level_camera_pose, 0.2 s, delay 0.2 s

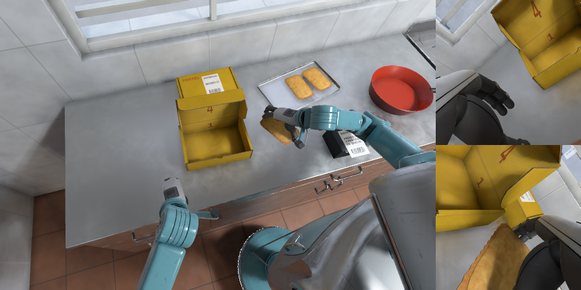R 236 756 448, 8 99 8, -68 0 73, 96, tips 15 -22 117, 21 117 117, 4 117 118. L -102 691 168, 0 100 0, 41 0 -91, 50, tips 15 -15 125, 21 -79 125, 5 -79 126. Base. Camera 1777, 1 89 45, 100 -1 0
R559689362508599508432500573096t500500500i500500500m500500500 L474673292500600500541500409050t500500500i500500500m500500500 B500500500

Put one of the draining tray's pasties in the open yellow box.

R541689348507599508420500560096t500505502i500493503m500499500
